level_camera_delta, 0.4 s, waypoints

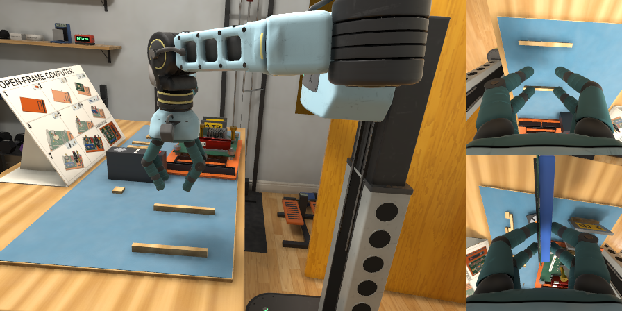R -179 248 1294, -1 100 0, 99 1 11, 13, tips 19 -15 129, 19 15 130, -19 14 130, -19 -15 130. L -91 255 541, 0 100 0, -100 0 0, 31, tips 19 24 131, 19 -23 131, -19 -24 131, -19 24 131. Base. Camera 396, 2 35 94, 100 -6 0

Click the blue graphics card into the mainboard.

R509492461500429500487t500528483i500457467m500457466r500543466 L500500500500500500501t500499500i500500500m500500500r500500500 B500500500
